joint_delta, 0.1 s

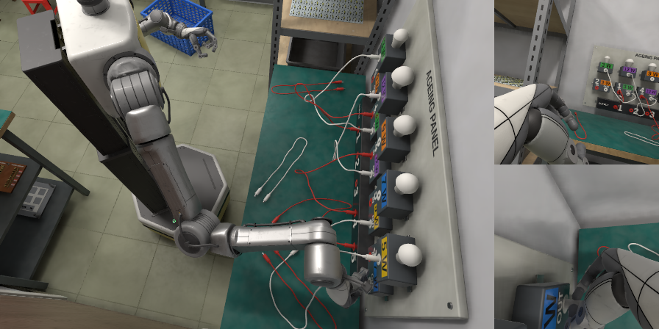R joints -2 49 38 91 38 -86 128, 441 -825 1001, 83 1 -55, -45 -55 -70, 1, tips 17 36 122, 19 58 123, 7 49 68, -11 47 61. L joints -31 21 4 140 83 -48 -7, 358 187 940, 17 -84 -52, -90 8 -43, 11, tips 17 -32 122, 18 -70 124, 7 -47 80, -11 -44 71. Torso joints 796. Base. Camera 142 -787 1868, 15 42 -90, 92 -38 -2

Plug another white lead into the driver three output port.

R500501500501501498501501t500499500i500501500m500500500r500500500 L500500500500501500500501t500500500i500500499m500500500r500500500 B500500500
